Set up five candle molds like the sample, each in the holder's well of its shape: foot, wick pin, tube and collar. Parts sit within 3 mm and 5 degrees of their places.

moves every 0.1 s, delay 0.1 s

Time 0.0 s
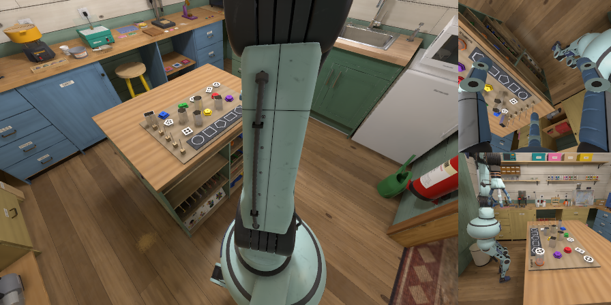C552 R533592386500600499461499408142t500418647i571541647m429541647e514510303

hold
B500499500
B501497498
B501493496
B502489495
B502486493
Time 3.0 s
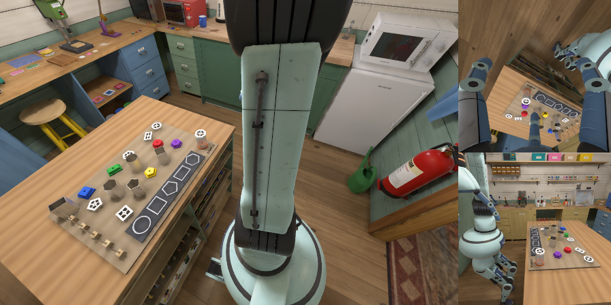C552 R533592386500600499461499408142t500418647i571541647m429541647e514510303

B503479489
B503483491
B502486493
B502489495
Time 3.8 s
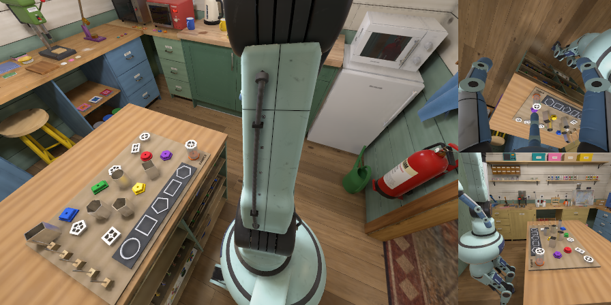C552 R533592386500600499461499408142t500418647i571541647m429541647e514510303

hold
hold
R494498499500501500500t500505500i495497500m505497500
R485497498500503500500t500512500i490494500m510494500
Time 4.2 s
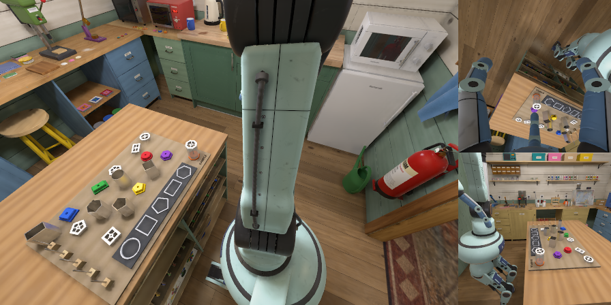C552 R533592386500600499461499408142t500418647i571541647m429541647e514510304

R471499497500508500500t500511500i490494500m510494500
R460504496500513500500t500509499i491495499m509495499
R453508495500516500500t500506500i491495500m509495500
R450511494500517501500t500505500i490495500m510495500
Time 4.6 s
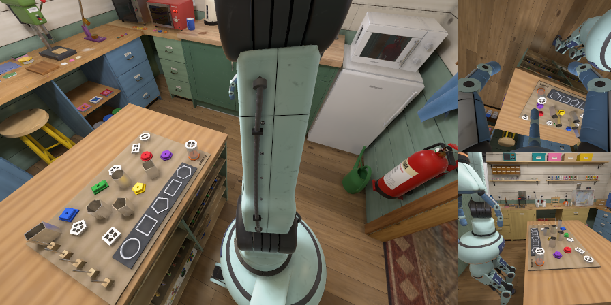C552 R516594384501600499445500416116t500433647i557533647m443533647e511510300

R450512494500518501500t500506500i490494500m510494500
R449514494500518501500t500507500i490494500m510494500
R449515494500518501500t500508500i490494500m510494500
R449516494500519501500t500508500i490494500m510494500
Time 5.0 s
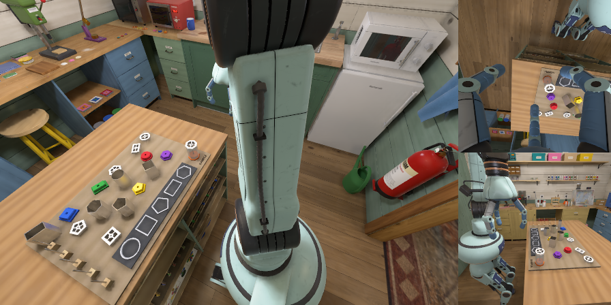C552 R494599381501600499425500434092t500441647i545526647m455526647e507510300

R451516494500518501500t500508500i490494500m510494500
R451517495500518501500t500509500i490494500m510494500
R452518495500518501500t500509500i495497500m505498500
R451519495500518501500t500511500i496498500m504498500
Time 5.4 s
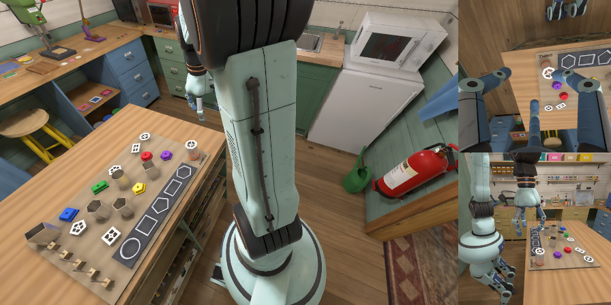C552 R475606379501600499411501454070t500450647i535520647m465520647e503511302

R452519495500518501500t500512500
R451520494500518501500t500506499i489494497m511493497
R453521495500518501500t500504500i499499500m501499500
R454523495500518501500t500502500
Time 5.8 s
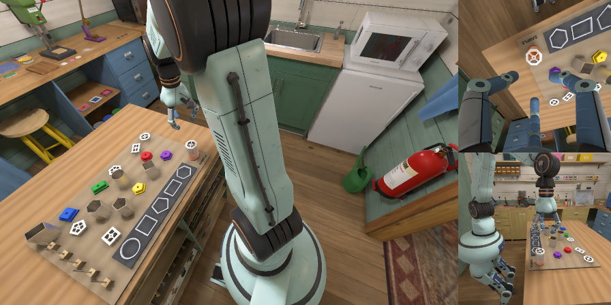C552 R452616376501600500402501482052t500462646i528516646m472516646e493516310

R454525495500519501500
R457527495500518501500
R461531496500517501500
R468534497500515501500
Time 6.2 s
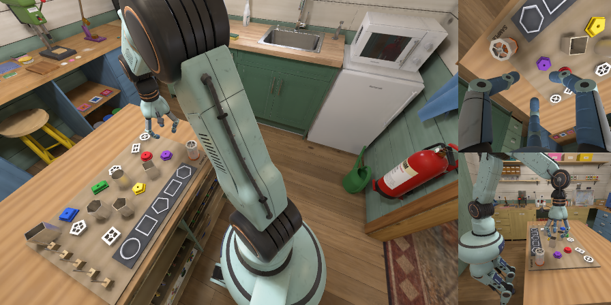C552 R435626374501600500400501506056t500463647i531518647m469518647e485521315

R481537498500509501500
R493540499
R499543500
R500542500
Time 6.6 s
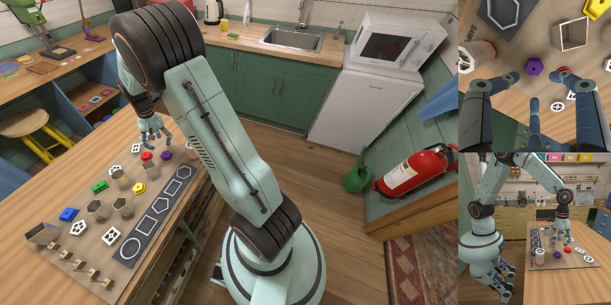C552 R428642373501600499402501517056t500463647i531518647m469518647e476529320

R500534500
R500523500
R501510500
R501503500
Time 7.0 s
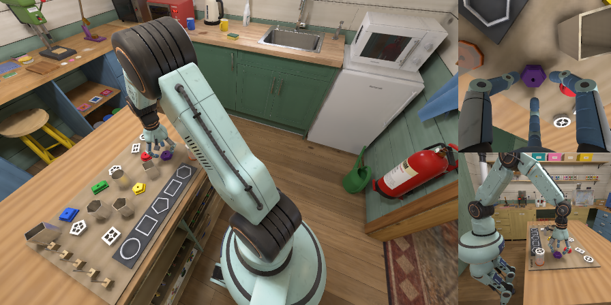C552 R428656373500600499401500517056t500463647i531518647m469518647e471535325

hold
hold
R501508501500501499500t500505500i495497500m505497500
R501515502500502499500
R500516502t500505500i495497500m505497500
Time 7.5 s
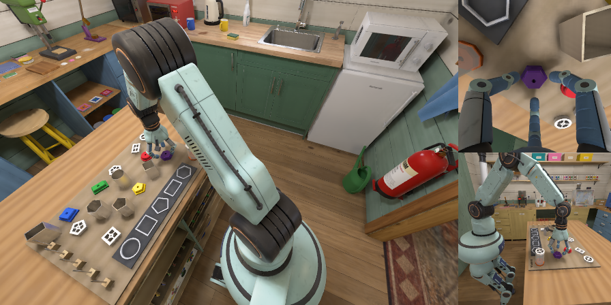C552 R428657374501600500402501518055t500465647i531517647m469518647e471536326

R500511501t500505500i495497500m505497500
Rt500505500i495497500m505497500
Rt500505500i495497500m505497500
R500500500t500505500i495497500m505497500
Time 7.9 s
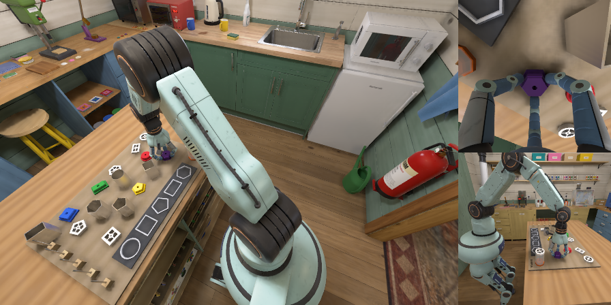C552 R428662374501600499402501519040t500472647i524514647m476514647e469538328

Rt500501499i498499499m502499499
Rt500504498i493496497m506496497
Rt500508497i489494495m511494495
Rt500511496i486492494m514492494
R500499500
R500493500
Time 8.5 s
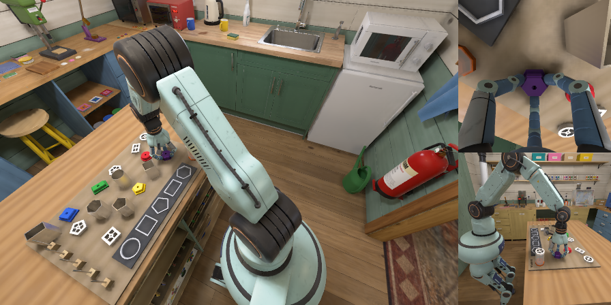C552 R428662374501600500402501519036t500473646i523513647m478513646e469538328

R500486500
R500476500
R501470499
R506473494500499500500
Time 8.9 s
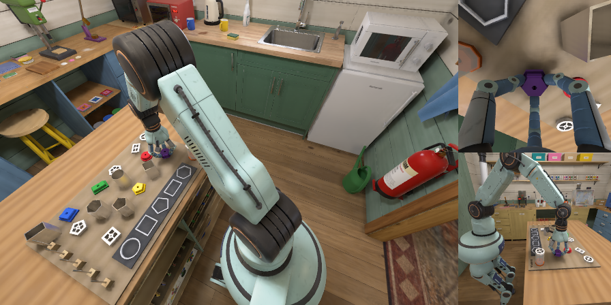C552 R428654374501600500402501519036t500473646i523513647m478513646e473534324

R512481488500497500500
R522487479500493500500
R530492470500489500500
R535499466500488500500
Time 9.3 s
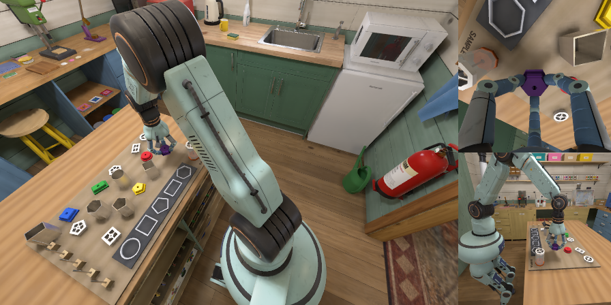C552 R436646367501600500401501511036t500473646i523513647m478513646e480525316

R534506466500488499500
R531514469499489499500
R525520475499490499500
R516520485500493500500
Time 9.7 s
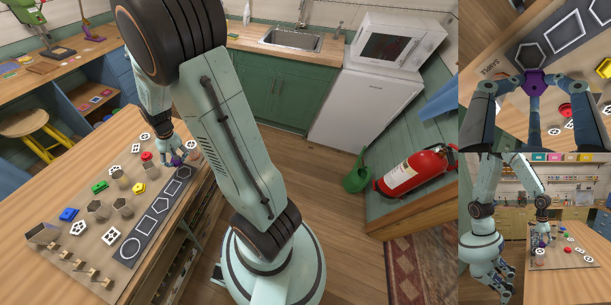C552 R450650353501600500400501494036t500473646i523513647m478513646e485520311

R508516493500497500500
R503509498
hold
hold
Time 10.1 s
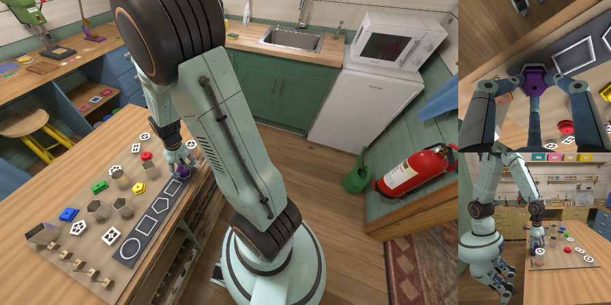C552 R453656350501600500401501489036t500473646i523513647m478513646e484521312

hold
R500501500
R500504499499499501500
R500505499499499502500
R500505500
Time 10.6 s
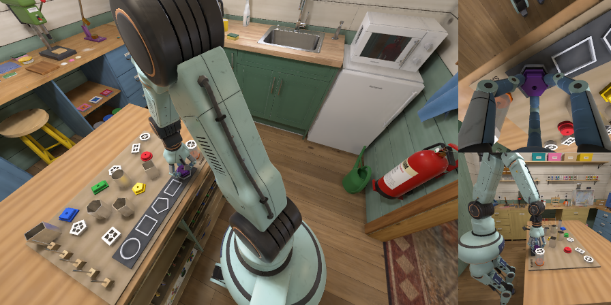C552 R453657350500600499401500489036t500473646i523513647m478513646e483521313

R500505500
R500506500
R500506500
hold
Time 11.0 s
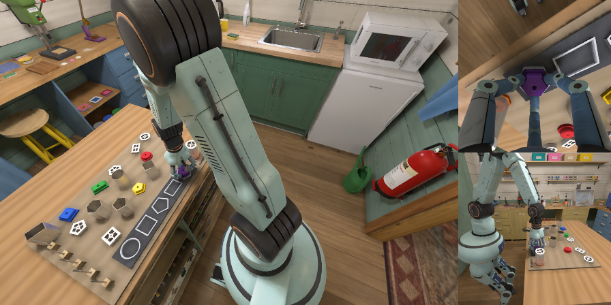C552 R453659350499600499401499489036t500473646i523513647m478513646e482523314

R500500500
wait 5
R500499499t500508497i489493495m511494495
Rt500503499i495497498m505497498
R500499500t500499500i501500500m499500500
